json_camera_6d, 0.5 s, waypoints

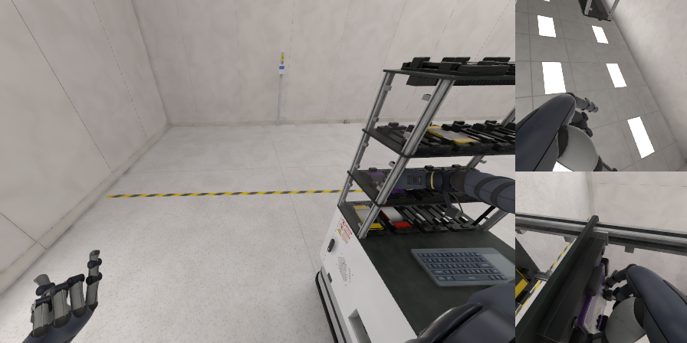R 536 46 714, 5 3 100, -100 -4 5, 47, tips 15 5 125, 15 90 125, 6 45 62, -10 43 56, -22 42 51. L -351 181 318, -39 -87 30, -90 42 7, 72, tips 15 12 123, 15 -106 123, 6 -44 74, -10 -41 66, -22 -39 59. Base. Head -20 34. Camera 680, 0 -82 -57
{"right": {"position": [0.536, 0.046, 0.714], "rotation": [-0.042, 0.999, -0.029, -0.998, -0.040, 0.054], "gripper": 0.047, "thumb": [0.015, 0.005, 0.125], "index": [0.015, 0.090, 0.125], "middle": [0.006, 0.045, 0.062], "ring": [-0.010, 0.043, 0.056], "little": [-0.022, 0.042, 0.051]}, "left": {"position": [-0.351, 0.181, 0.318], "rotation": [0.183, 0.244, 0.952, -0.904, 0.423, 0.066], "gripper": 0.072, "thumb": [0.015, 0.012, 0.123], "index": [0.015, -0.106, 0.123], "middle": [0.006, -0.044, 0.074], "ring": [-0.010, -0.041, 0.066], "little": [-0.022, -0.039, 0.059]}, "base": [0.000, 0.000, 0.000], "head": [-0.351, 0.601]}

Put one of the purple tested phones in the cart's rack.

{"right": {"position": [0.536, 0.048, 0.715], "rotation": [-0.042, 0.999, -0.029, -0.998, -0.040, 0.054], "gripper": 0.056, "thumb": [0.014, -0.002, 0.124], "index": [0.015, 0.097, 0.125], "middle": [0.006, 0.045, 0.063], "ring": [-0.010, 0.043, 0.057], "little": [-0.022, 0.042, 0.052]}, "left": {"position": [-0.351, 0.181, 0.319], "rotation": [0.184, 0.244, 0.952, -0.904, 0.423, 0.066], "gripper": 0.072, "thumb": [0.015, 0.012, 0.123], "index": [0.015, -0.106, 0.123], "middle": [0.006, -0.044, 0.073], "ring": [-0.010, -0.040, 0.065], "little": [-0.021, -0.039, 0.059]}, "base": [0.000, 0.000, 0.000], "head": [-0.351, 0.601]}
